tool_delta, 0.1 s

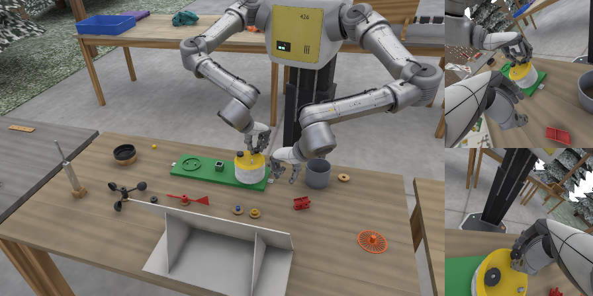R 78 723 966, -1 100 0, 81 1 59, 20, tips 15 31 135, 27 68 137, 7 67 136, -11 47 61. L 157 716 796, 0 100 1, 75 1 -67, 33, tips 15 -26 134, 26 -75 135, 7 -75 136, -11 -44 71. Base. Camera 847, -4 59 81, 100 7 0

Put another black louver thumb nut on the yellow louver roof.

R501499499499499557497t500501500i500498500m500498499r500500500 L500500500500500500501t500500499i500500500m500500500r500500500 B500500500
